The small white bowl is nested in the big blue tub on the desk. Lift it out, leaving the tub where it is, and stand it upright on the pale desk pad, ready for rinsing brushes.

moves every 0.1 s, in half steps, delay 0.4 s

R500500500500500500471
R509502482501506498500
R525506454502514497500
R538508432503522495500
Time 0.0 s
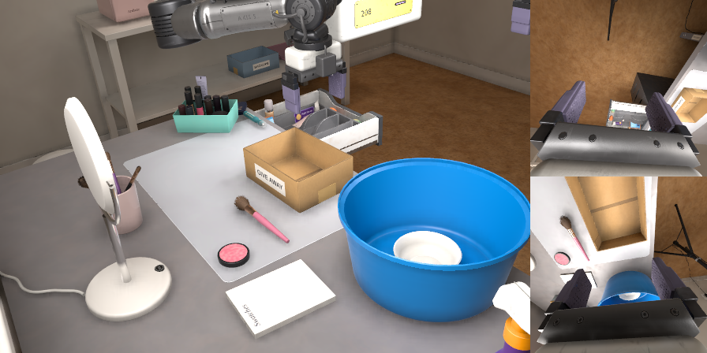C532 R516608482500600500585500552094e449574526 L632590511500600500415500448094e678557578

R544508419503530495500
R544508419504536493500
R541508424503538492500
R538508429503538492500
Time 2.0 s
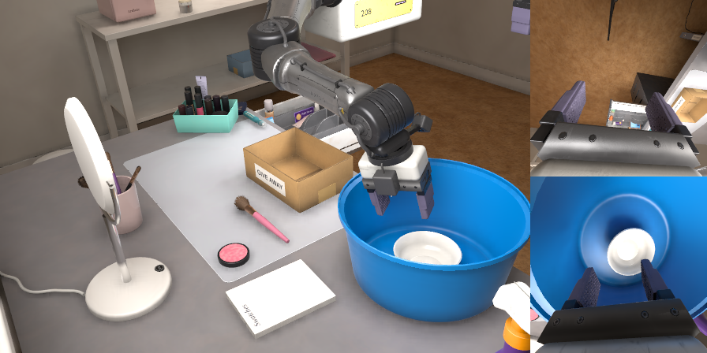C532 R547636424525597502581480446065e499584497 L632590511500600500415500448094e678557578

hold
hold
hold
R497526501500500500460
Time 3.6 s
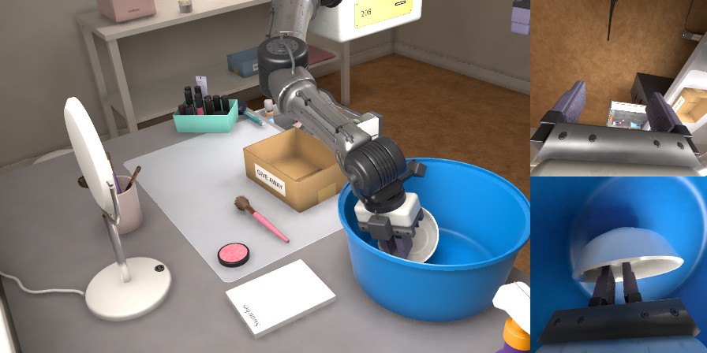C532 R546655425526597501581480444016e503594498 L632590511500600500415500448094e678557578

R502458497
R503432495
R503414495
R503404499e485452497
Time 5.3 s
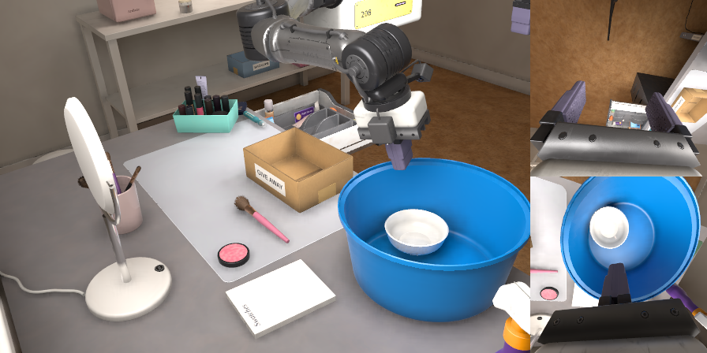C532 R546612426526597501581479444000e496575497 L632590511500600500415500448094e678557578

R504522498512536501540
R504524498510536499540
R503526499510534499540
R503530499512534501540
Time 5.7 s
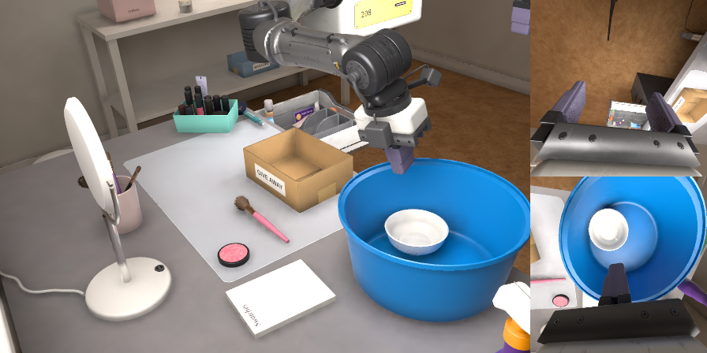C532 R546614426526597502572482433000e497576497 L632590511500600500415500448094e678557578

R504530498512534501500
R504532498512534501500e507504500
R503532499512534501500e508508498
R504532498510534499500e504514501
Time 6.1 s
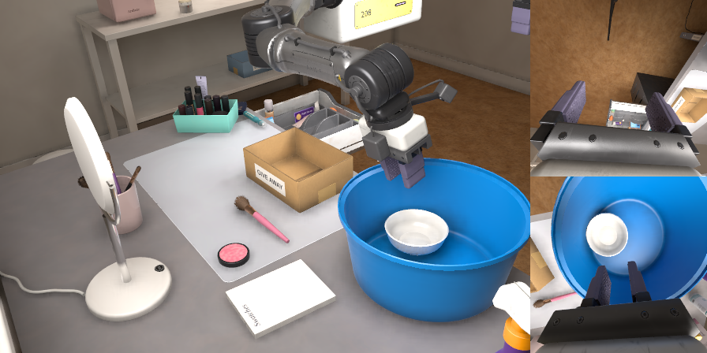C532 R547619426527596504549490413034e498578497 L632590511500600500415500448094e678557578

R504534498510534499500
R501534498512534501500
R503530499512534501500
R504532498512534501500
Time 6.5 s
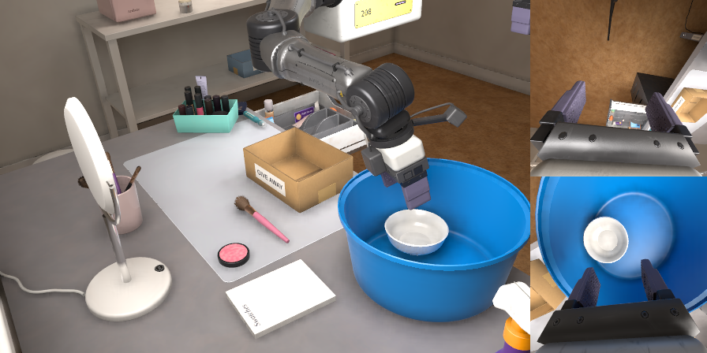C532 R547625425527596505528497404065e500580497 L632590511500600500415500448094e678556578

R504530498510534499500
R504530498510534499500
R503526499512534501500
R503526499512534501500
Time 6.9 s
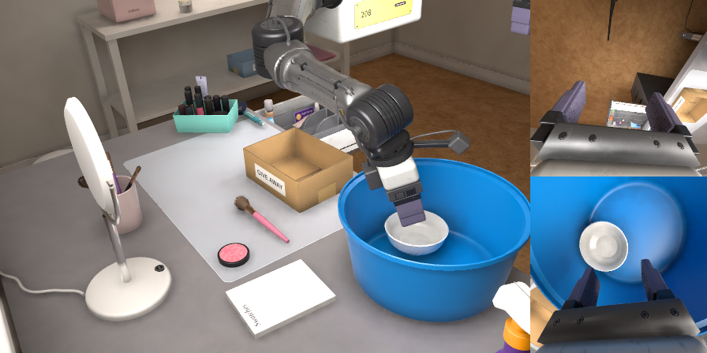C532 R548634425529596506499507400065e501584496 L632590511500600500415500448094e678557578

R500522500512534501500
R500520500512534501500
R500516500510534499500
R500514500510532499500
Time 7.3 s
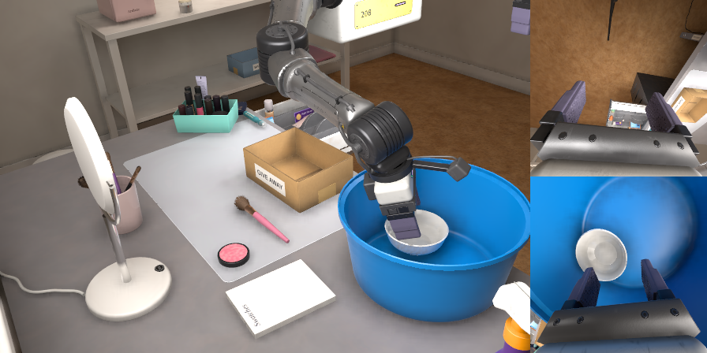C532 R549640425530595507473515405065e503587496 L632590511500600500415500448094e678557578

R500508500507520500500
hold
hold
hold
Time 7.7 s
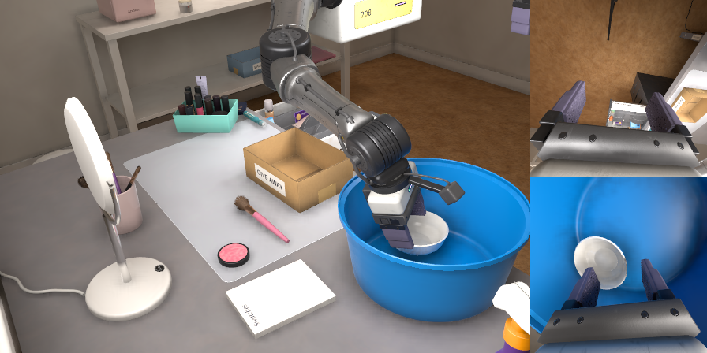C532 R549644425532594507450523417065e504590497 L632590511500600500415500448094e678557578

R501524503500500500460e504504501
R502550504500500500460
R504552505500500500460
R503538502500500500460
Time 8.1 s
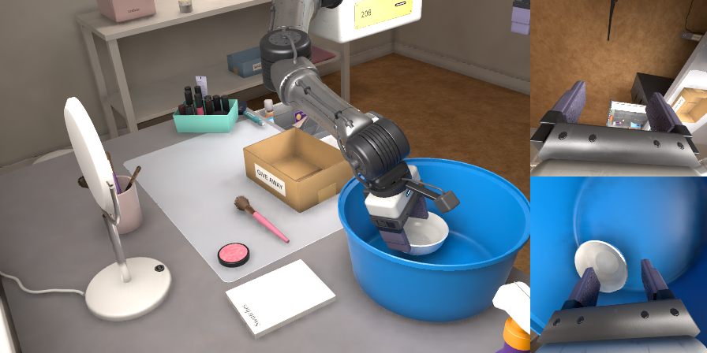C532 R549645425533594507442526422065e504590497 L632590511500600500415500448094e678557578

R498518499500500500460
R499506497500500500460
R498500499500500500464
hold
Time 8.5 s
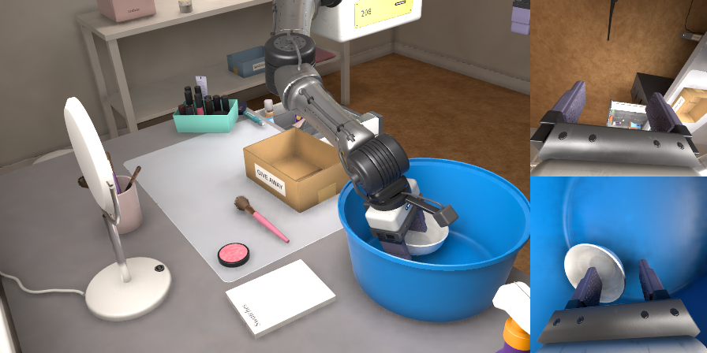C532 R550653425533594507442526422054e506593497 L632590511500600500415500448094e678557578

hold
R500500500
hold
R500498500
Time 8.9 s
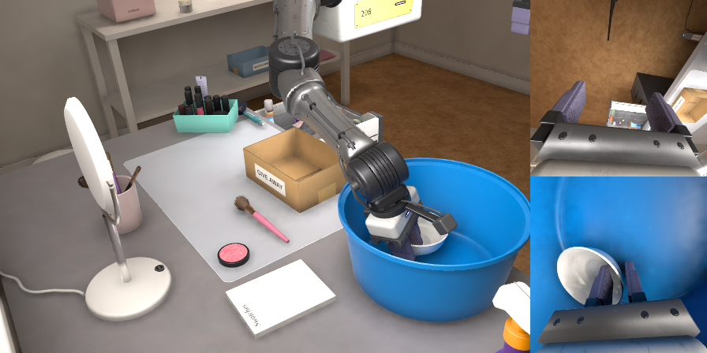C532 R550656425533594507442526422023e508595497 L632590511500600500415500448094e678557578

R501482496
R501458491
R502430489
R503412488
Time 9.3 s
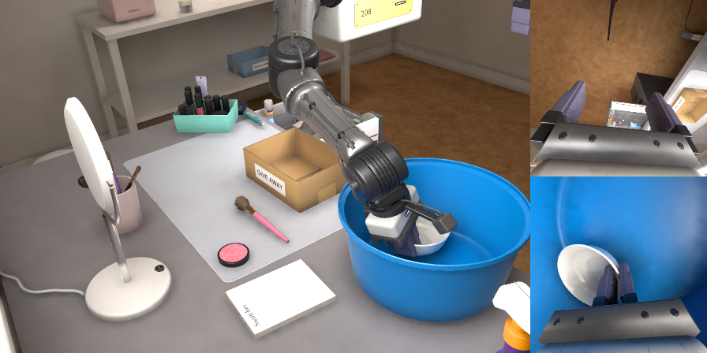C532 R550655425533594508443527422008e508595497 L632590511500600500415500448094e678557578

R501402491
R501400496
R497402501e486450500
R495406504e482448502
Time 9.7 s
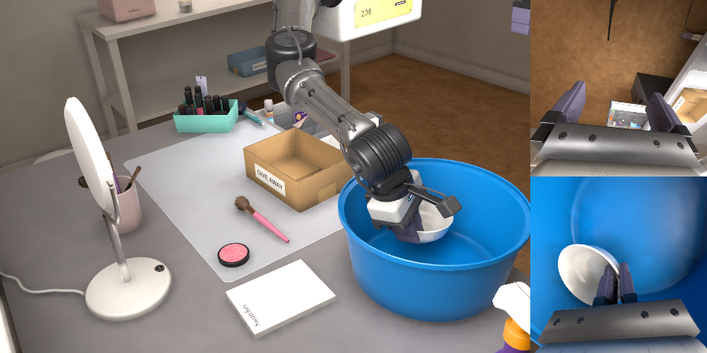C532 R550645424533594507442526422008e507591496 L632590511500600500415500448094e678557578

R494418506
R496434507500500500500
R499462504
R501488503
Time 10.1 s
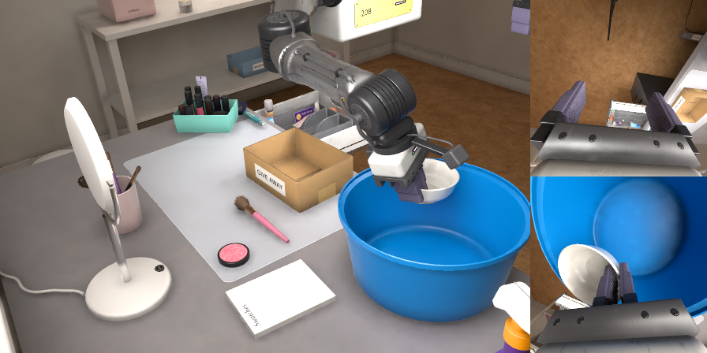C532 R550626423533594507442526422008e505581496 L632590511500600500415500448094e678557578

hold
R500500500
R496500502
R476502518
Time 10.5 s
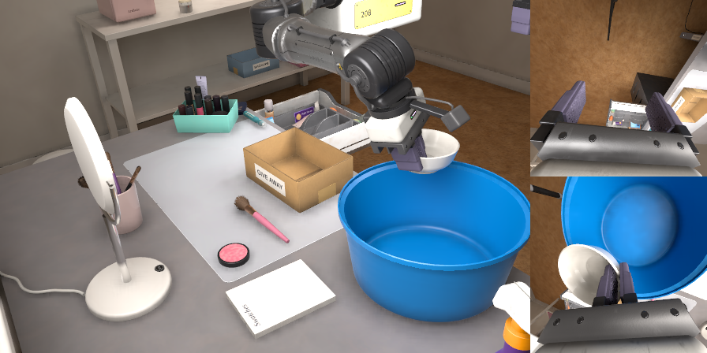C532 R549612424533594506442525422008e502574496 L632590511500600500415500448094e678557578

R451504537
R429504556501500498500
R420504567
R416504569
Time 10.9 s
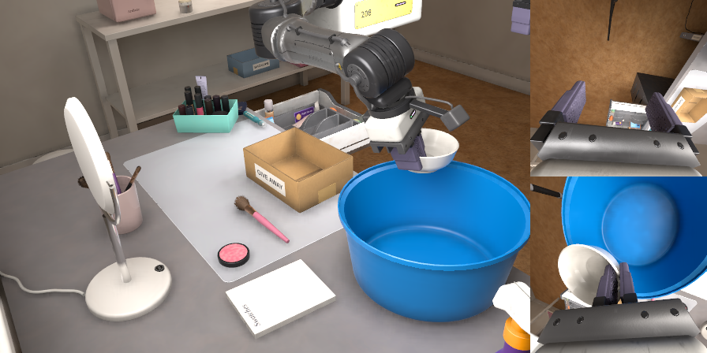C532 R548612425533594506442525422008e501574496 L632590511500600500415500448094e678557578

R416506569503500499500e397500557
R415506571e406498562
R416504569504500498500e412500567
R416506569e419502568
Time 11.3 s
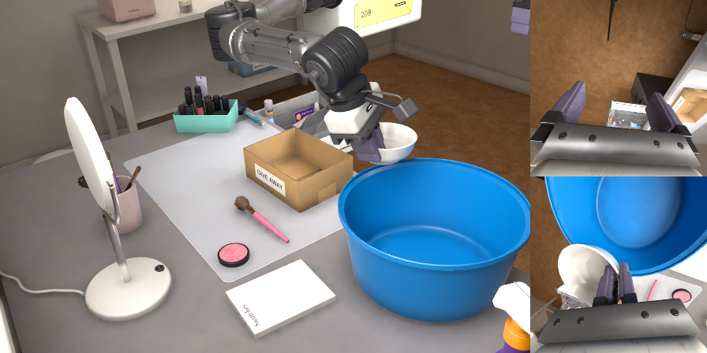C532 R535613435533594506442525422008e480576503 L632590511500600500415500448094e678557578

R415506571
R415506571
R416504569
R414504568501500498500
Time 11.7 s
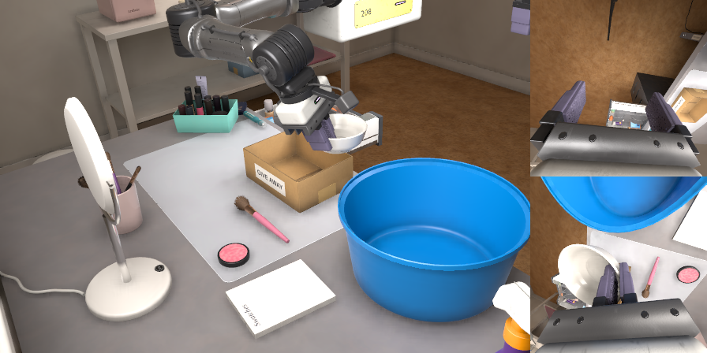C532 R515614452534594507443527423008e459576516 L632590511500600500415500448094e678557578

R414506568
R416506569503500499500
R416504569e458500585
R417504567503500499500e465504582
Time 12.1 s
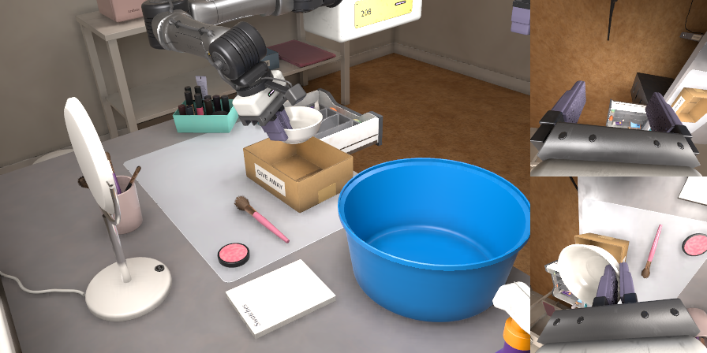C532 R499616465534594508443527423008e444576533 L632590511500600500415500448094e678557578

R417506567e470502585
R419508568e475494584
R419512568501500498500e480496585
R420520567e485498581
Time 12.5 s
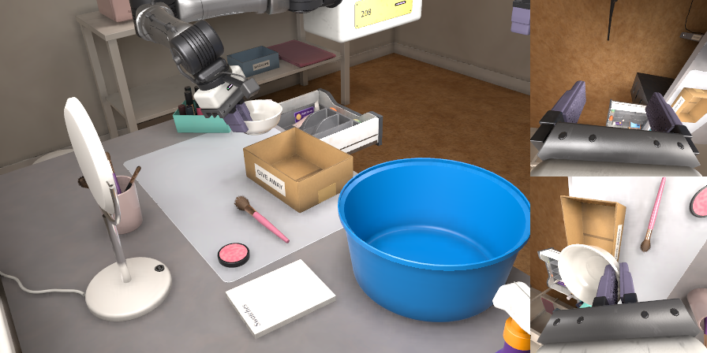C532 R478617482534594508443528423008e433574552 L632590511500600500415500448094e678557578

R422534563e489504574
R429552556e493506560
R439568548e496506545
R453578538e497510529
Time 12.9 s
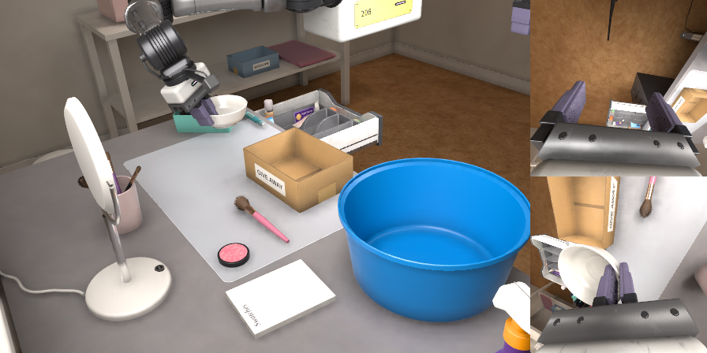C532 R460619497535593509443529423008e427574570 L632590511500600500415500448094e678557578

R465584527e500516514 Le500498500
R479582517e501518503
R489574509e501516488
R496562502e501514484
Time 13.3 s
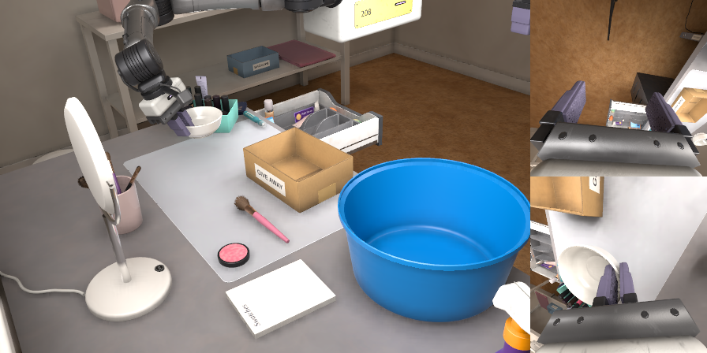C532 R446632509536593509443529423008e425575584 L632590511500600500415500448094e678557578

R497550501e501514484
R500536500e501510491
R500526500
R500512500
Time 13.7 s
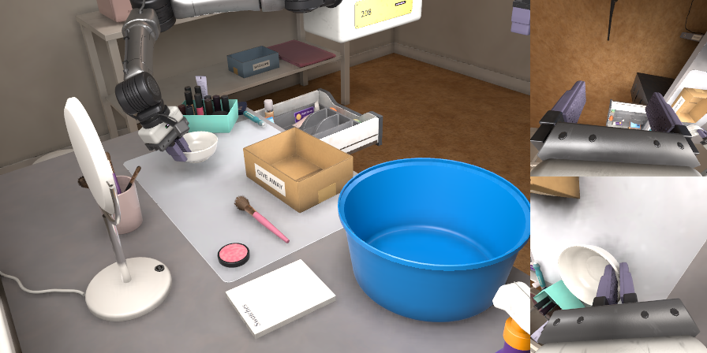C532 R442650512535593509443529423008e425579585 L632590511500600500415500448094e678557578

hold
hold
R500504500499500502532
hold
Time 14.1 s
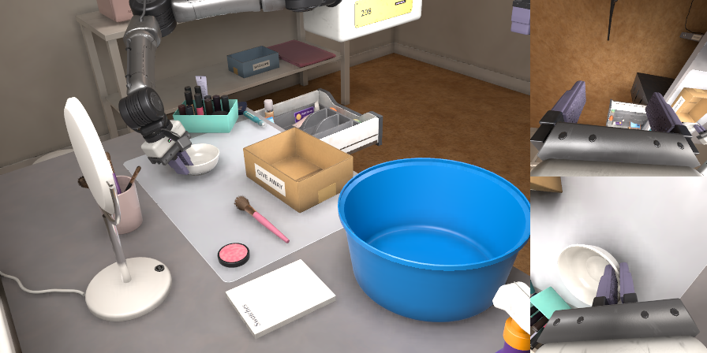C532 R442656512535593510443530423008e426581583 L632590511500600500415500448094e678557578

hold
hold
hold
hold
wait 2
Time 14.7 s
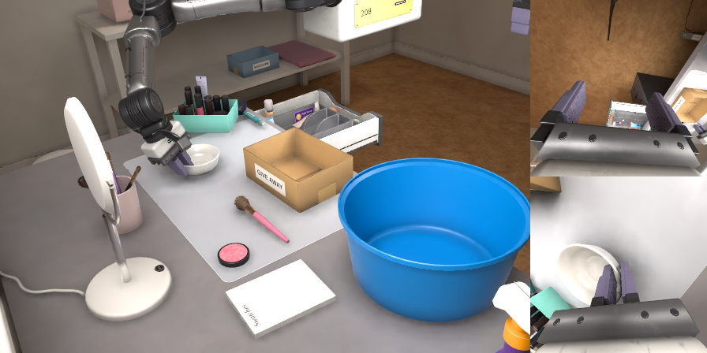C532 R442657512535593510443529423016e426581583 L632590511500600500415500448094e678557578

R500496500
R494480498
R485458497
R480436494
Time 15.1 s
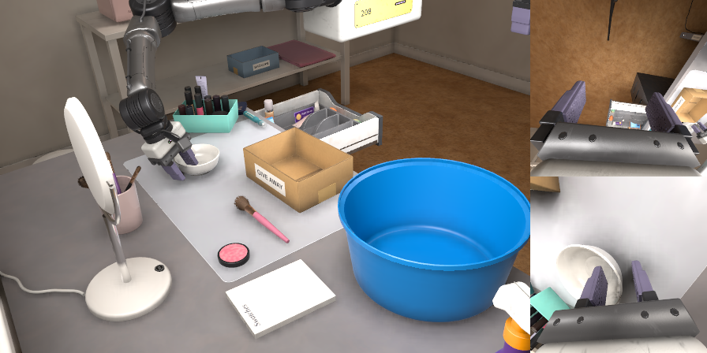C532 R442657512535593509443529423040e426581583 L632590511500600500415500448094e678557578

R482422495e499486516
R488418497
R494422498
R498432499
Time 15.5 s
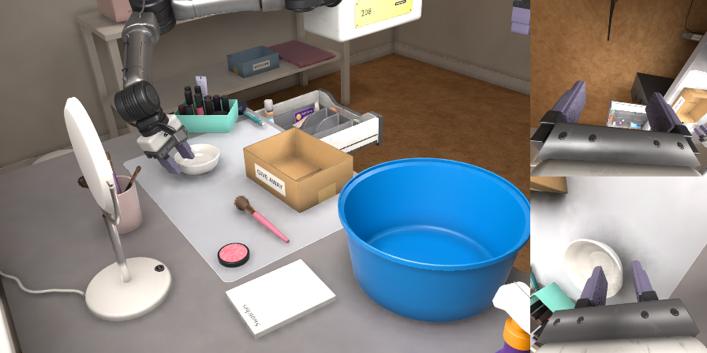C532 R440651512535593509443529423040e426580584 L632590511500600500415500448094e678557578

R500448500
R500470500
R500490500
hold
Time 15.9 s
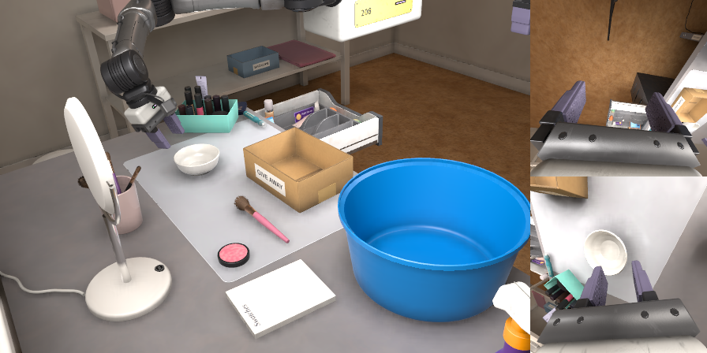C532 R437633511535593509443529423040e425576587 L632590511500600500415500448094e678557578

hold
hold
hold
hold
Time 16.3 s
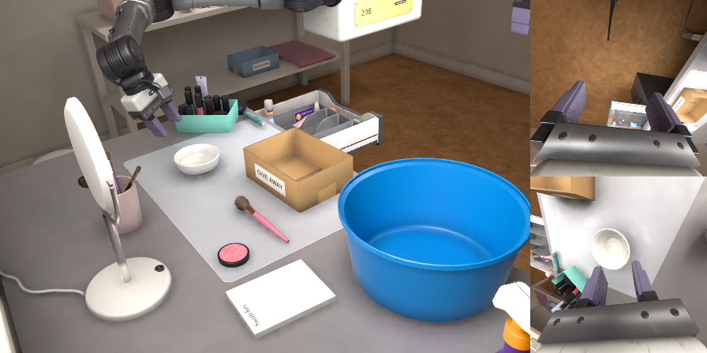C532 R437628511535593509443529423040e425574588 L632590511500600500415500448094e678557578

hold
hold
hold
hold
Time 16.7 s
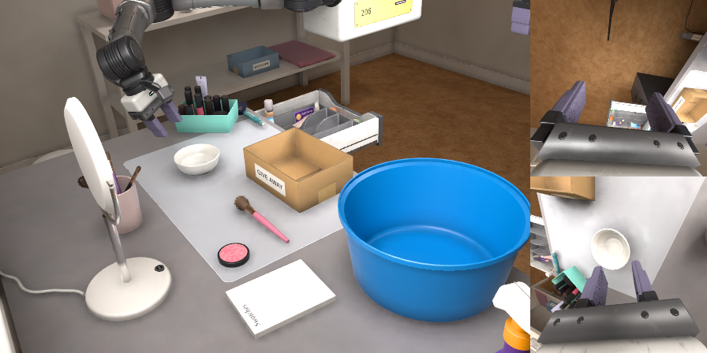C532 R437628511535593509443529423040e425574587 L632590511500600500415500448094e678557578

hold
hold
hold
hold
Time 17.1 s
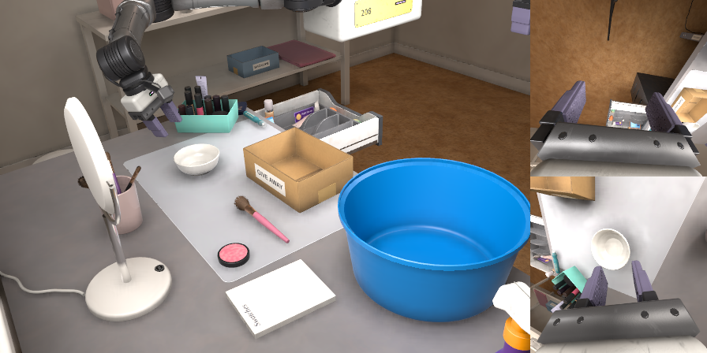C532 R437628511535593509443529423040e425574587 L632590511500600500415500448094e678557578

done
